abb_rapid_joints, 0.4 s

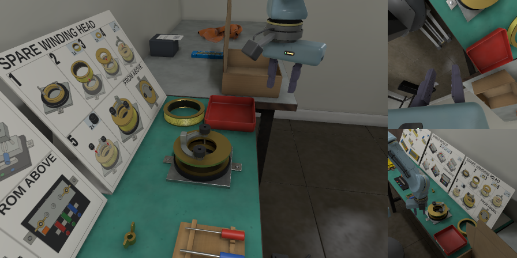R joints 45 24 -19 111 -4 55 31, 287 -392 953, 0 1 -100, 90 -43 -1, 32. Torso joints 472. Camera 370 122 1171, 13 -82 -56, -99 -16 -1
MoveAbsJ [45.1,24.0,-19.2,110.9,-4.1,55.1,30.8], vmax, fine, tool0;
g_MoveTo 32.0;
Set_torso [472.4];

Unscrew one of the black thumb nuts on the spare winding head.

MoveAbsJ [33.1,30.2,-29.3,108.4,5.6,54.7,75.5], vmax, fine, tool0;
